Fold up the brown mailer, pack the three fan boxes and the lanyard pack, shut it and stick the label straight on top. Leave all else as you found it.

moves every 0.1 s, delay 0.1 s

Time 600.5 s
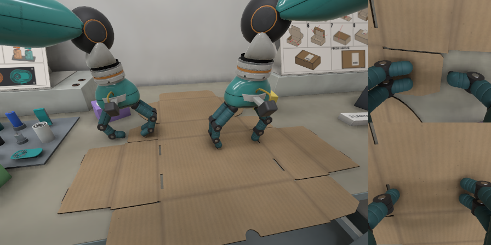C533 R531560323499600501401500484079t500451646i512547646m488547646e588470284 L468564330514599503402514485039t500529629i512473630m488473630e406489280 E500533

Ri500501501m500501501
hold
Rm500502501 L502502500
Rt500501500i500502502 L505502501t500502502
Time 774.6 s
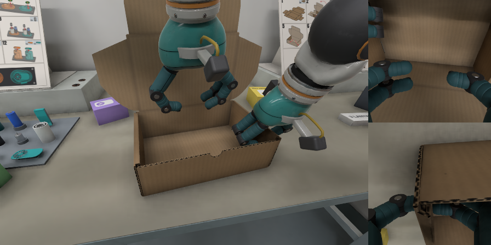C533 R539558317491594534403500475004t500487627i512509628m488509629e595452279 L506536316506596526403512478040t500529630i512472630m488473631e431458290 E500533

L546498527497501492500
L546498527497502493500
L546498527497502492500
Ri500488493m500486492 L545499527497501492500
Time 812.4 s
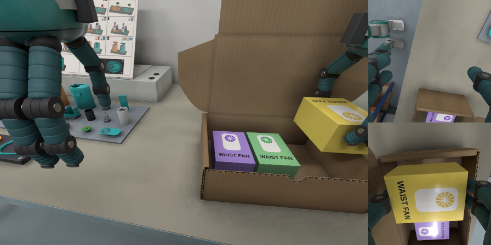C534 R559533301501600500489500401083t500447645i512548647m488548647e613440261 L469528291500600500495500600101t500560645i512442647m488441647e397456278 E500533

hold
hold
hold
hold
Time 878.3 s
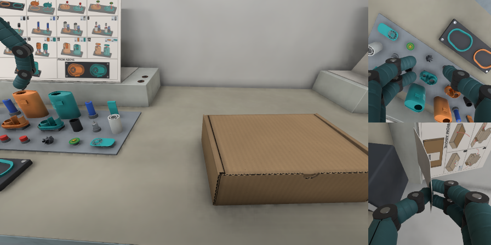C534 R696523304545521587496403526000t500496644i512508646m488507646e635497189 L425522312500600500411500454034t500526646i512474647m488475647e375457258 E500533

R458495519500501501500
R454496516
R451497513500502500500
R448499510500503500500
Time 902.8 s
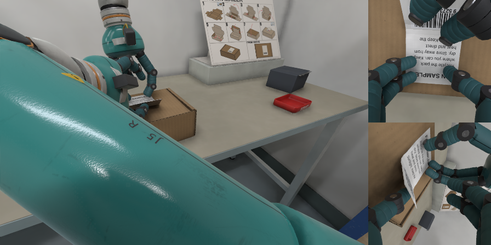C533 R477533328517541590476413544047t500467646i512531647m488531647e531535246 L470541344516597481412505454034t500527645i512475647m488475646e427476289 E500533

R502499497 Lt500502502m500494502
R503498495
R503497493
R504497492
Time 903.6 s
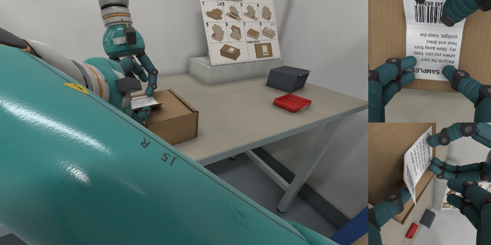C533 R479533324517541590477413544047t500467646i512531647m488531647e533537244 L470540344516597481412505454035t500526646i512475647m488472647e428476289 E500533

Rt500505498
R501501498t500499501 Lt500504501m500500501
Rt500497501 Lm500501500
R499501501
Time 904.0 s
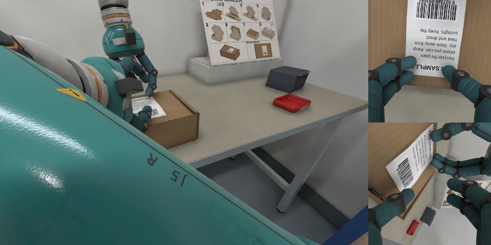C533 R481533322517541590476413544043t500470645i512531647m488531647e534538243 L470541344516597481412505454035t500526645i512475647m488471647e427476290 E500533

Lt500504501m500502500
Lt500505501
R499500502 Lm500503500
R499500503 Lm500504500
R499500502
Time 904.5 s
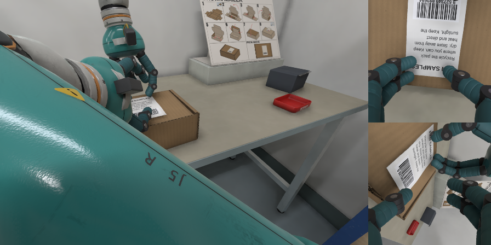C533 R480532322517541590476414544045t500469645i512531647m488531647e533538243 L470541344516597481412505454036t500526645i512475647m488472647e427476290 E500533

Lm500504500
Lm500505500
Lt500504502
R504499499 Lm500505499
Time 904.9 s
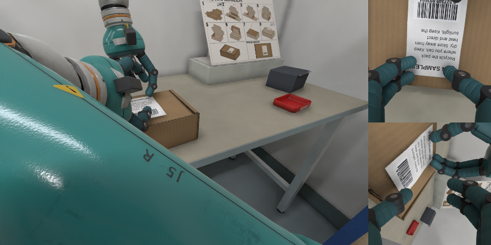C533 R480532322517541590476414544045t500469645i512531647m488531647e533538243 L470541344516597481412506454036t500527645i512475647m488472647e427476290 E500533

R513497494 Lm500506499
R524495494
R533494500e526508500
R540493509e530506504 L499509499503501502500t500506502
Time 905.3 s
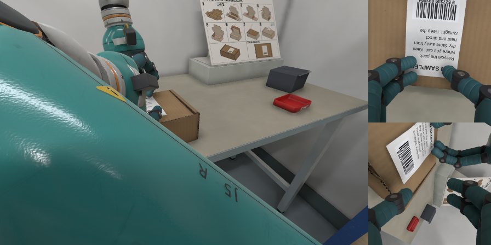C533 R486531320517541590476414544045t500469645i512531647m488531647e537540241 L470541344515597481412505454033t500525645i512475647m488476646e428476290 E500533

R543493519e531504506 L501509496508501506500
R544492524e531501507 L503509493511502509500t500506502m500501500
R545492525e531499508 L504508491512502509500m500499500
R545492525e531498507 L505507489510502507500m500498500
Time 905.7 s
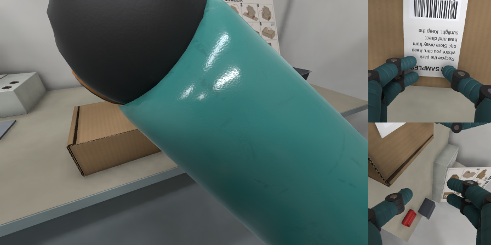C533 R506527327517541590476414544045t500469645i512531647m488531647e551542243 L471541343505600493410501456032t500526645i512475647m488478646e423475289 E500533

R546492525e530497507 L505507487t500506502m500497501
R545491525e530496507 L505507487
R545493525e530495506 L505507488m500498500
R535494519e523495504 L506507487t500504501
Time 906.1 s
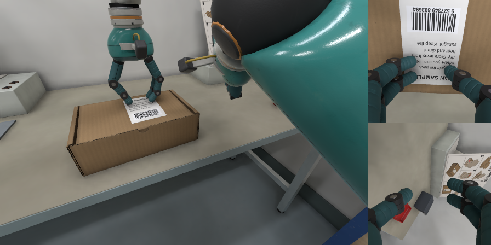C533 R524524336517541590476414544045t500469645i512531647m488531647e564540246 L473541339500600501409500458036t500528646i512475647m488476647e420473288 E500533

R517497509e511497502 L506507486t500503501
R503500502 L504507489t500502500
L501507494t500501500
Lt500500501
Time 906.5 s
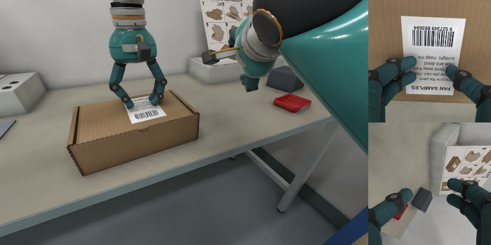C533 R533522341517541590476414544045t500469645i512531647m488531647e570539248 L475541335500600501409500458038t500530646i512475647m488475646e418473288 E500533

Lt500500501
Lt500497499i500502499m500502499
Lt500498499i500499500m500500501
Lt500497499i500499500m500500501
R501502500 L501506498m500499501
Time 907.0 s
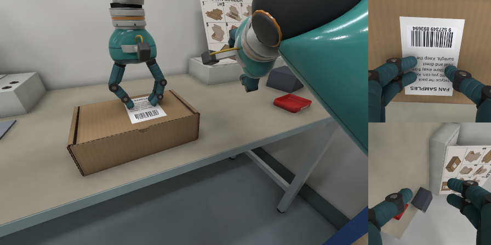C533 R533522341517541590476414544045t500469645i512531647m488531647e570539248 L475542335500600500410500457036t500528645i512475646m488475646e418473288 E500533

Lt500497500
hold
L501506498499500500500t500497501m500498501
R500501500
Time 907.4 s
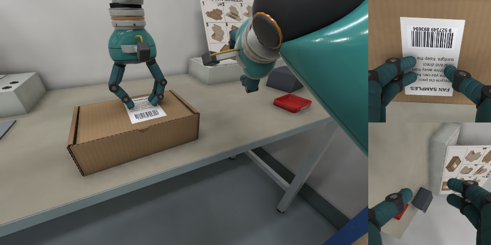C533 R533522341517541590476414544045t500469645i512531647m488531647e570539247 L475542335500600501410500457035t500528645i512475646m488476646e418473288 E500533

L502506497m500498501
L506507493499501499500e500525497
L506508490t500498500e500547493
L504508489e502551491
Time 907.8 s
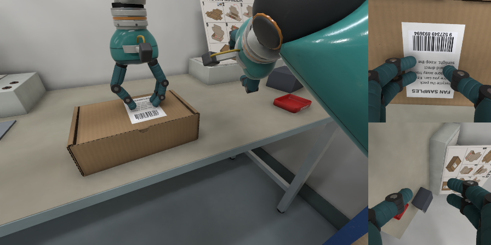C533 R533522340517541590476414544045t500469645i512531647m488531647e570539247 L476542334499600501409500458034t500526646i512475646m488475647e418476287 E500533

L503508489m500498500e504544490
L504508488499499500500e506536491
L504508488t500502501m500498501e506529492
L505508488t500503501m500498501e506525492
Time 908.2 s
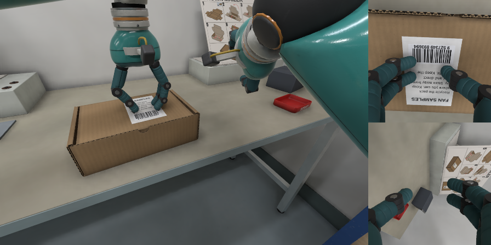C533 R533522340517541590476414544045t500469645i512531647m488531647e570539247 L477542330500600501409500458031t500523645i512475646m488475646e420493284 E500533

L505508488t500504501e507524492
L505509487e507522492
L504509488t500505501e507520492
L503509491e505514494
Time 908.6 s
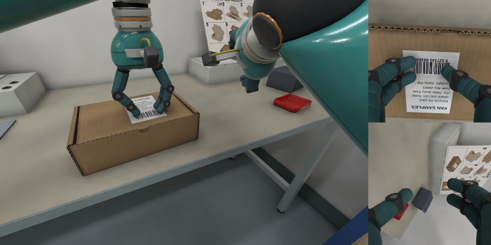C533 R533522341517541590476414544045t500469645i512531647m488531647e570539247 L479542325500600502410501457032t500524645i512475646m488474646e422502281 E500533

Lt500505501
hold
Lt500505502
L500507497498501499500t500510502i500495501m500493502
L499498496500504498500t500521501i500484500m500482501
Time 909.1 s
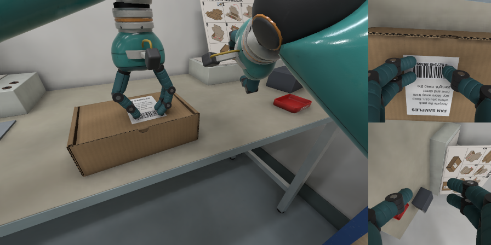C533 R533523340517541590476414544045t500469645i512531647m488531647e570539247 L480542325500600502410501457033t500525645i512475646m488475646e424504280 E500533

L497487496502507497500t500529500i500480500m500475500
L492477496505509495500t500524499i500486500m500481499
L486473494507510495500t500505499i500494500m500495499
L473479487507510496500t500494500m500502500e459490489
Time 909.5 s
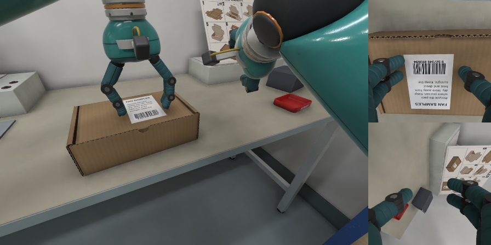C534 R533522341517541590476413544045t500469645i512531647m488531647e570539247 L479536323504600505406506466077t500551646i512458647m488454647e419503280 E500533

L462484482507509497500m500504500e449490482
L456487479506508497500t500495500m500503500
L456488479506508497500
L456487480506508497500
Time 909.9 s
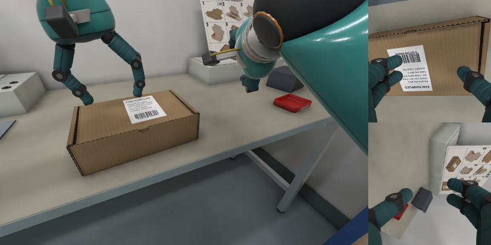C534 R533522340517541590476414544045t500469645i512531647m488531647e570539247 L464528316511598515403514480072t500545645i512457647m488456647e400500272 E500533

L456487479506508497500
L456487479507508497500
L456488479507508497500
L456488479507508497500
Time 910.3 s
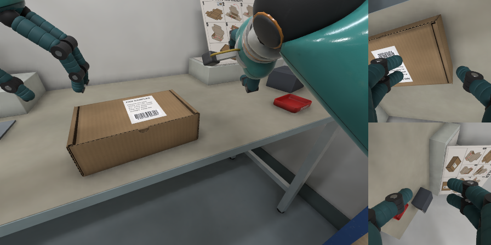C534 R533522340517541590476414544045t500469645i512531647m488531647e570539247 L448523309517596522402519492070t500544645i512457647m488457647e379497256 E500533

L459488481506508497500
L475492488504505499500
L491498496
hold
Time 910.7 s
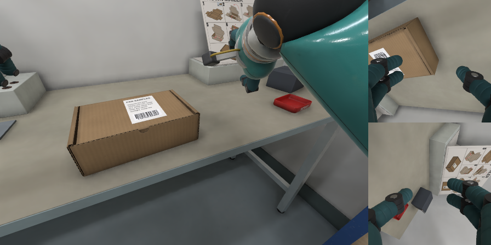C533 R533522341517541590476414544045t500469645i512531647m488531647e570539247 L431517301524592529403523506070t500544645i512457647m488457647e366492236 E500533

hold
hold
hold
hold
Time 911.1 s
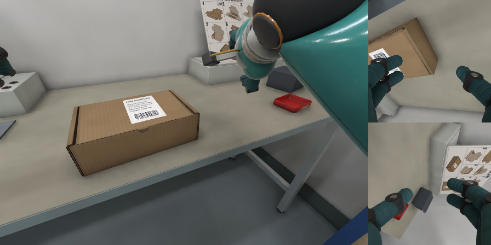C534 R533522340517541590476414544045t500469645i512531647m488531647e570539247 L430517300524592530403523507070t500544645i512457647m488457647e366492236 E500533

hold
hold
hold
hold
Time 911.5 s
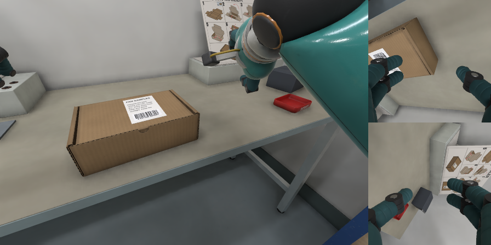C534 R533522340517541590476414544045t500469645i512531647m488531647e570539247 L430517300524592530403523506070t500544645i512457647m488457647e366492236 E500533

hold
hold
hold
hold
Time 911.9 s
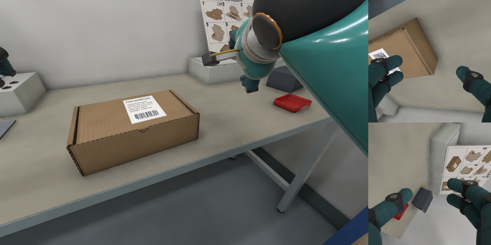C534 R533522340517541590476414544045t500469645i512531647m488531647e570539247 L430517300524592530403523506070t500544645i512457647m488457647e366492236 E500533

done
